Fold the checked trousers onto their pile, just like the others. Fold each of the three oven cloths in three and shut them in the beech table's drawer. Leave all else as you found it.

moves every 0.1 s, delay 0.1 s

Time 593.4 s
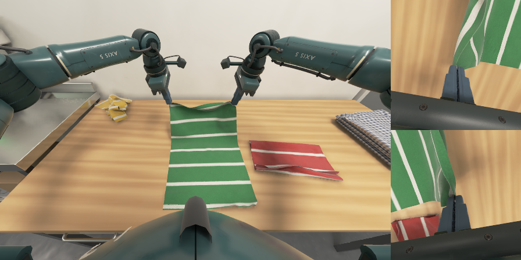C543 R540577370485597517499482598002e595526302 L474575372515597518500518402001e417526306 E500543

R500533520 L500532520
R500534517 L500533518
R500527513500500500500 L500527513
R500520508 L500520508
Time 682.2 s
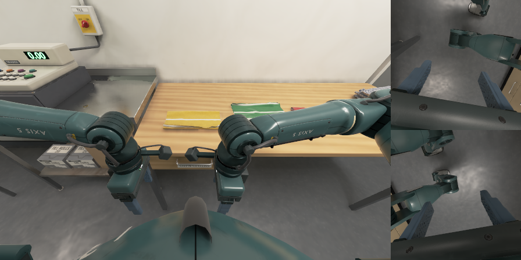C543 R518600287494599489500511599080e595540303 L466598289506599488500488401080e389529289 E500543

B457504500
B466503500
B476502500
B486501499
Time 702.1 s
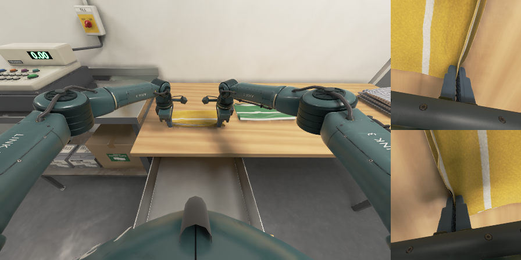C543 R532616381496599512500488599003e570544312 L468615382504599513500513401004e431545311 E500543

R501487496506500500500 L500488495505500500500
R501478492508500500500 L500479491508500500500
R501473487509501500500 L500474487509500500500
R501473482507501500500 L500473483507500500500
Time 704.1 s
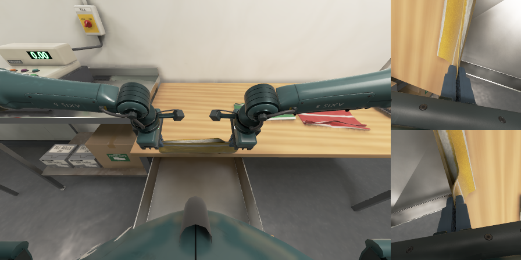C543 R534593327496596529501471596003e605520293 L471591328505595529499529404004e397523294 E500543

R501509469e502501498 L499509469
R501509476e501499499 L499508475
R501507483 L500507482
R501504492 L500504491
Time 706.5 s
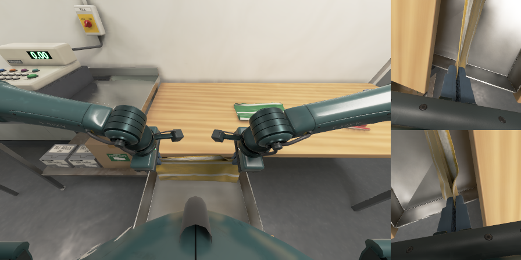C543 R534597313496596529501471596003e607521292 L471595314505596529499529404004e396524294 E500543

hold
hold
hold
hold
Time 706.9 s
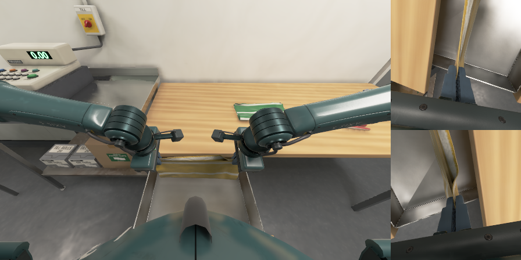C543 R534597313496596529501471596003e607521292 L471595314505596529499529404004e396524294 E500543

hold
hold
hold
hold
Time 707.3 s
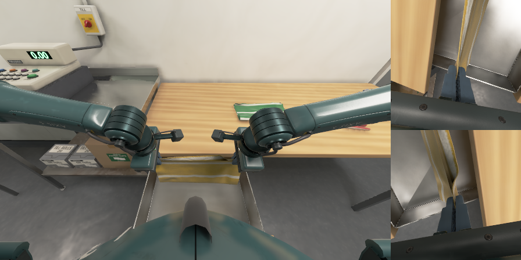C543 R534597313496596529501471596003e607521292 L471595314505596529499529404004e396524294 E500543

hold
hold
hold
hold
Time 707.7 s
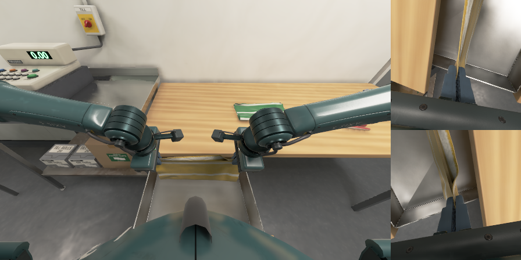C543 R534597313496596529501471596003e607521292 L471595314505596529499529404004e396524294 E500543

hold
hold
hold
hold
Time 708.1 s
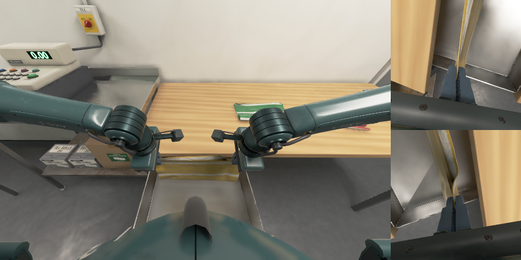C543 R534597313496596529501471596003e607521292 L471595314505596529499529404004e396524294 E500543

hold
hold
hold
hold
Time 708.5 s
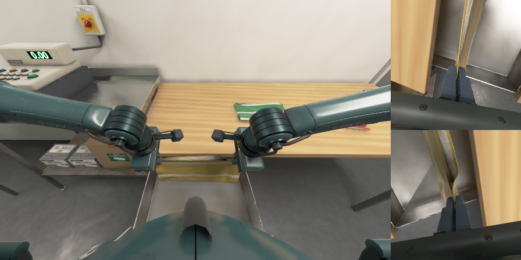C543 R534597313496596529501471596003e607521292 L471595314505596529499529404004e396524294 E500543

hold
hold
hold
hold
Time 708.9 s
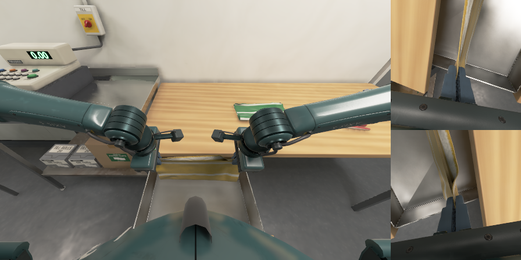C543 R534597313496596529501471596003e607521292 L471595314505596529499529404004e396524294 E500543

hold
hold
hold
hold
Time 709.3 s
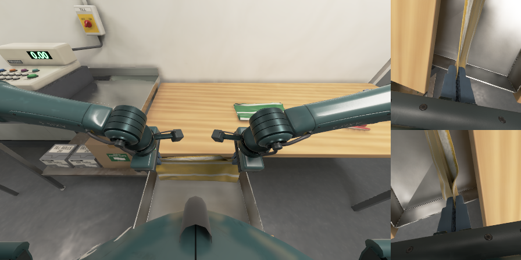C543 R534597313496596529501471596003e607521292 L471595314505596529499529404004e396524294 E500543

hold
hold
hold
hold
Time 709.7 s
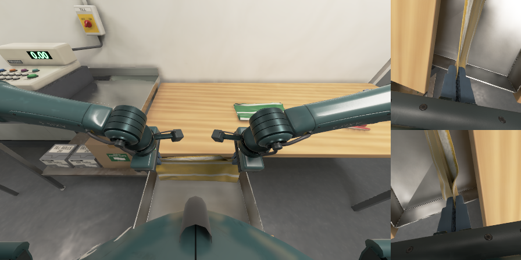C543 R534597313496596529501471596003e607521292 L471595314505596529499529404004e396524294 E500543

hold
hold
hold
hold
hold
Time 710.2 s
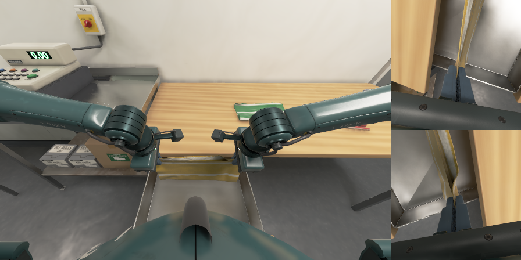C543 R534597313496596529501471596003e607521292 L471595314505596529499529404004e396524294 E500543

hold
hold
R500504505 L499505505
R500510509 L499510508
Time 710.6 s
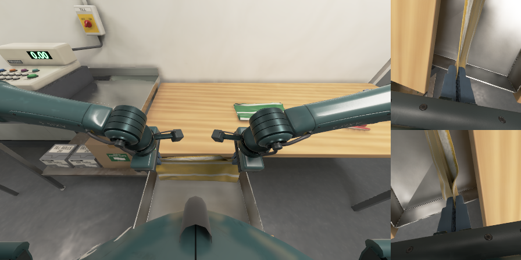C543 R534597313496596529501471596003e607521292 L471595315505596529499529404004e396524294 E500543

R501516512 L500516511
R501519513501500499500 L500519514
R501521514 L500522514501499501500
R500521513 L499522513
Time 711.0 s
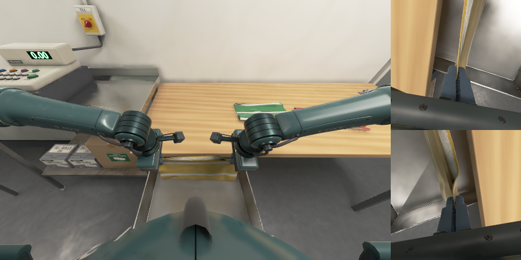C543 R534604318496595530501470596003e606524294 L471602319504596529499529404004e397528295 E500543

R501523512 L500523511e506509506
R501523511501499499500 L500523510501500500500
R501524510502499499500 L499524510
R500525509502500500500 L499525509502500500500
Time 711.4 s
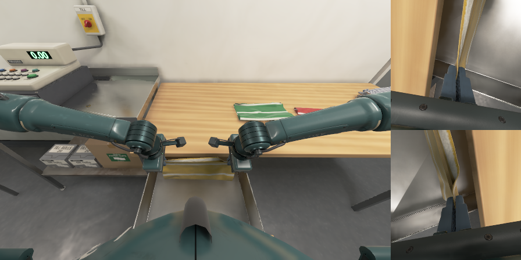C543 R534613322497595530500470595003e604529296 L471611323504595530500530405004e399532298 E500543

R500524507502500500500e493512506 L500524507
R501523505 L500523504
R501523499 L499523499501500500500
R500524494 L499523493
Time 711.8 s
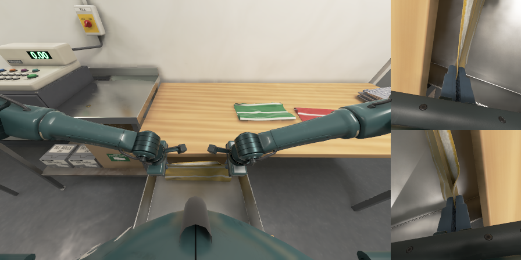C543 R534623324496595532500468595003e602535299 L471621326504595532500532405004e401538299 E500543

R500522489 L499522489
R501522487 L499522487
R501521485 L500521485e504512502
R501520485 L500519485
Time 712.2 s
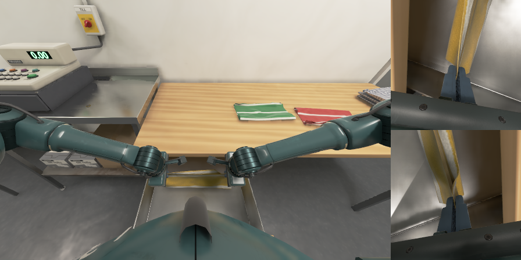C543 R534632319496595532500468595003e601542299 L471631321504595532500532405004e401545299 E500543

R501519484 L499518484
R500518483e497513501 L499518483
R500518483e496513501 L499518483499500501500
R501518483499501500500 L499518483
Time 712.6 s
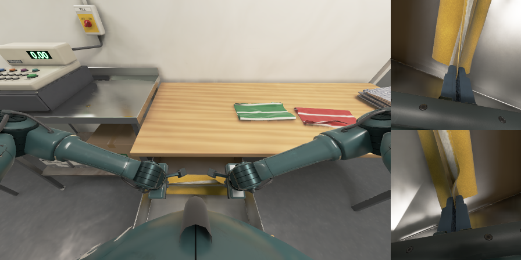C543 R534640312496595532499468595003e600548300 L471638314504595532500532405004e403550300 E500543

R501518483 L499518483499500500500
R501518484499500500500 L499517482498500500500
R501514487499500499500 L499514486
R501510491499500499500 L499510491
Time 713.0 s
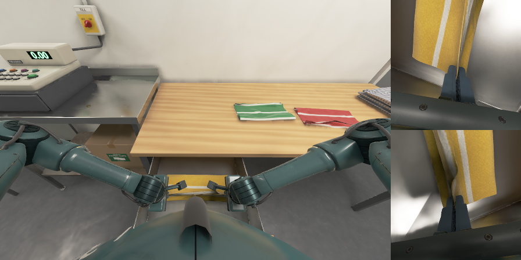C543 R534647305496595531500469595003e599555299 L471646306504595530500530405004e404556299 E500543

R501505495 L499505496
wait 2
L499500500
hold
R501502501 L499502500
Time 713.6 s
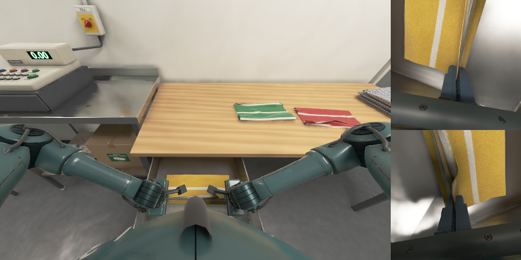C543 R534649303496595530500470595003e599557299 L471648304504595530500530405004e404559299 E500543

R501504501e502506497 L499504500
R500505500e504510495 L499505499
R501505500e504509495 L499505499
R501505500500500500500 L499505500
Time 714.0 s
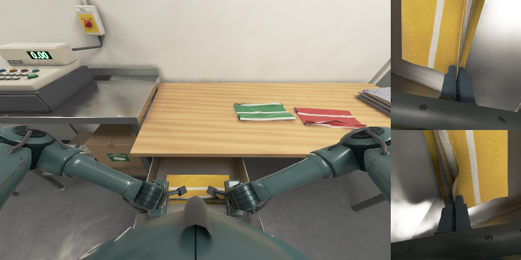C543 R534651303496595530500470595003e599559298 L471649304504595530500530405004e404560299 E500543

R501505500 L499505500
R501505499 L499505499
R501506499 L499505499
R501506500 L499505499
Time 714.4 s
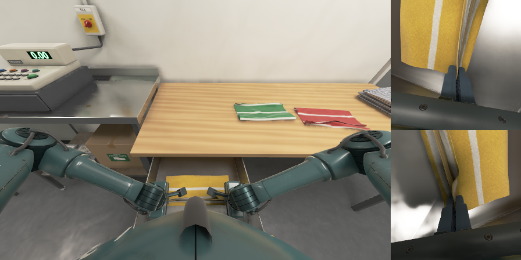C543 R534653303496595530500470595003e600561297 L471651304504595530500530405004e405561298 E500543

R501506500 L499506499
R500500500500500500500 L500500500500500500500
hold
R501500501
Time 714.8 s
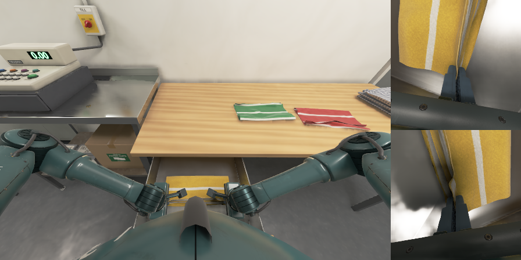C543 R534653302496595530500470595003e599562297 L471652304504595530500530405004e405562298 E500543

hold
hold
hold
R501497497498501499500 L499496496498499501500
R501493493496502499500 L499492493496499501500
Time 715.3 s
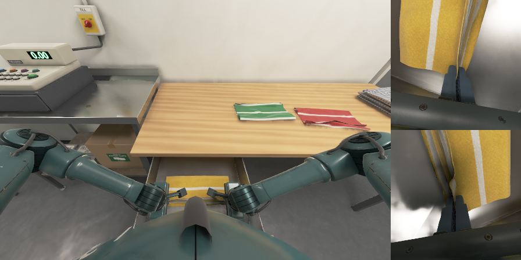C543 R534653302496595530500470596003e600562296 L471652303504595530500530404004e405562298 E500543

R500494491495501499500 L499493491495500500500
R500497491496500500519 L499497491495500500519
R500499493496500500500 L499499493495500500500
R500499495494500500500 L500499495495500500500
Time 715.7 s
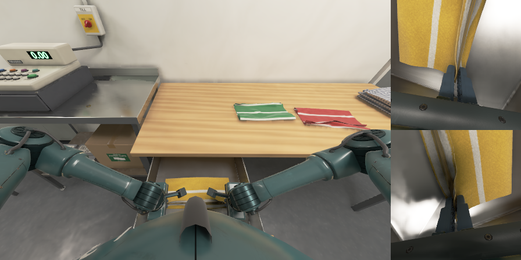C543 R534651299497597523501477597011e600561297 L471649300504597523500523403012e404560298 E500543

R498499495492500500500 L501499495493500500500
R499499493490500500500 L501500493490500500500
R499500490489500501500 L501500490488500500500
R500500489488500501500 L500500488488500500500
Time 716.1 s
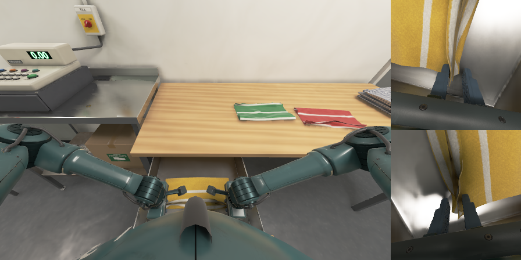C543 R534651296497599511501489599022e600559297 L471649297504599511500511401023e404558299 E500543

R500500488487500500500 L500499488488500500500
R500500488487500500500e496494504 L500499488487500500500e503494503
R499499488488500500500 L500499488487500500500
R500497489489500500500 L500497489489500500500
